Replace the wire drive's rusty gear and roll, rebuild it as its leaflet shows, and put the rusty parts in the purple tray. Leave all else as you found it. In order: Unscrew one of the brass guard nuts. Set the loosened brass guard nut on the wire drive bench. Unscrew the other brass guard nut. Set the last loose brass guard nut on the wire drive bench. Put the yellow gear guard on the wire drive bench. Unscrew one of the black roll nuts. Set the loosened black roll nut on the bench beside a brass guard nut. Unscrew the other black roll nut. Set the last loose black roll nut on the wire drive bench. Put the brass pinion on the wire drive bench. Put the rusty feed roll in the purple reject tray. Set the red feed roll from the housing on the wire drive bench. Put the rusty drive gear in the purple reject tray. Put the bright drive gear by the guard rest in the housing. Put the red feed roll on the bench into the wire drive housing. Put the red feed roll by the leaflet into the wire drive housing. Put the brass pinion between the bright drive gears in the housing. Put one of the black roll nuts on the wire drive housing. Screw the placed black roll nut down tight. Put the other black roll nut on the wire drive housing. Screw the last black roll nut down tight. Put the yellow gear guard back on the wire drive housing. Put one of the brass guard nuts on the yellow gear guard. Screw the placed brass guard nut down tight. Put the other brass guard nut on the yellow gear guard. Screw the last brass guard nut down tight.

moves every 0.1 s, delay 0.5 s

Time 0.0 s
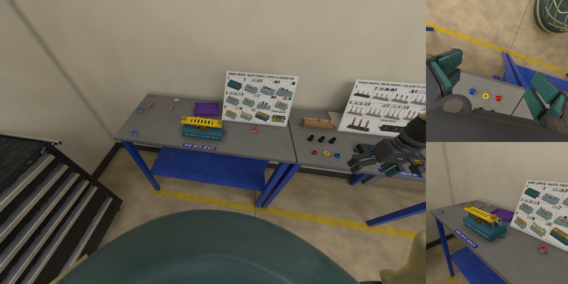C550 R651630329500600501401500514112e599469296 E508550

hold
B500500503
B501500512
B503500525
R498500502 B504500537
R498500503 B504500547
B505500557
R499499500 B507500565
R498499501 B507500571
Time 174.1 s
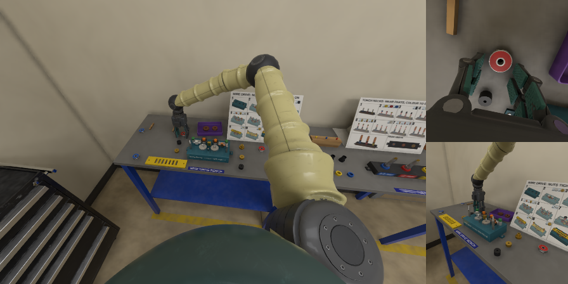C545 R450668442500600500599500486053e544553397 E465545

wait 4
R501489499
R501478499
R502468497
R505463494e514483496
R511460486e524480494
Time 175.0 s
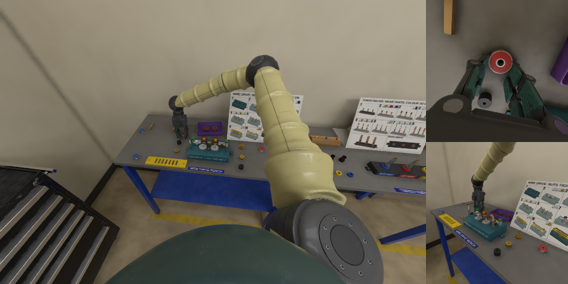C545 R450668442500600500599500486038e544553397 E465545

R519461478e530478492
R524465471e536478490
R527470467e538482489
R529475465e539485488
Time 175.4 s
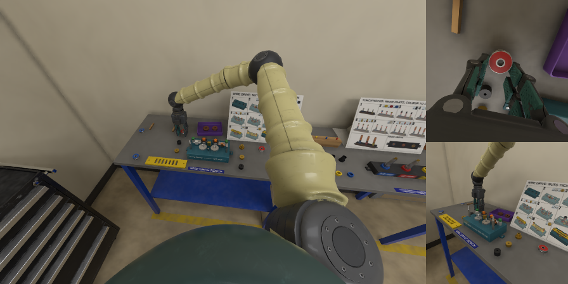C545 R451658441500600500599500486038e549546395 E465545

R531480463e540488487
R532485462e539493487
R532490462e539498487
R531499463e536502488
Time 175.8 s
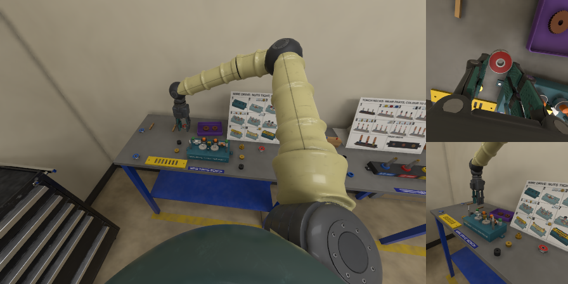C545 R459642431500600500599501486038e564537391 E465545

R529508465e532504489
R522517473e521509494
R515522482e510512499
R507521490
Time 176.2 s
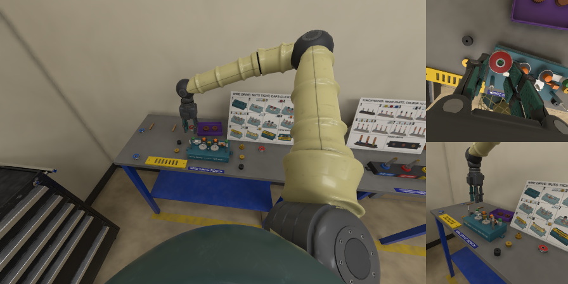C545 R472634415499600500599501486038e582533385 E465545

R502516496
R501508498
R500502499
hold
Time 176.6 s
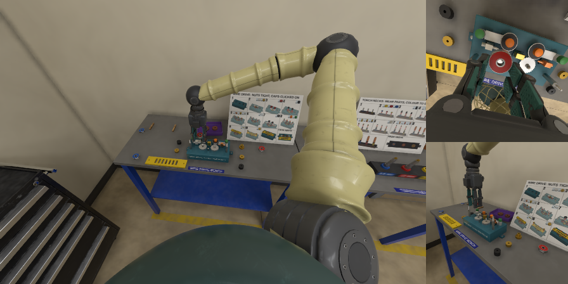C545 R483639402500600500599500486038e592536382 E465545

hold
R499504500501499500500
R499509499
R500511499500499500500
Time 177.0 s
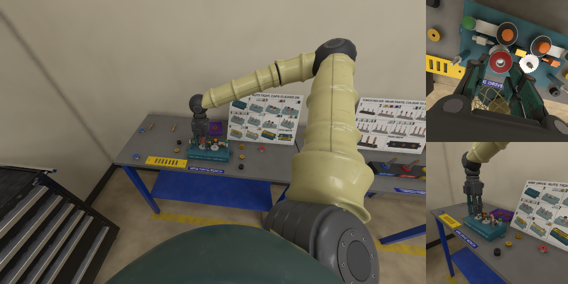C545 R485645400500600499599500486038e592538382 E465545

R500511499
R500509500
R499508500
R499508499
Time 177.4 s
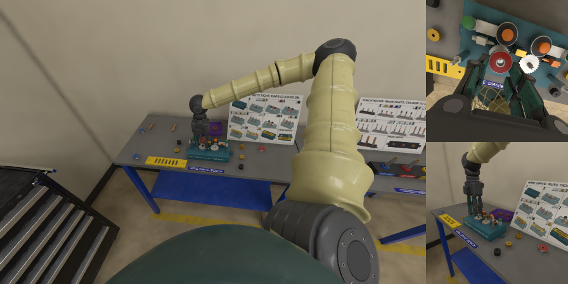C545 R484646400500600500599500487038e591538383 E465545

R500507499
R500504500
hold
hold
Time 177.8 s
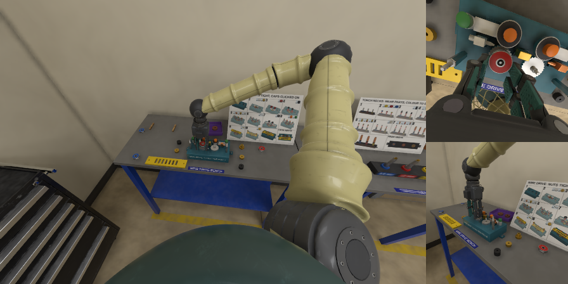C545 R484651400500600500599500487038e590539384 E465545

hold
R500502500e500505501
hold
hold
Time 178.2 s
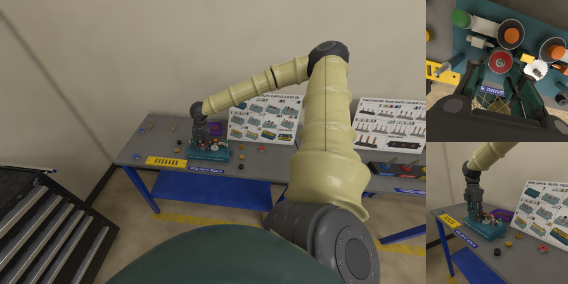C545 R484653400500600500599500487038e589540385 E465545

hold
R500502500500500500514
R500502500500500500505
hold
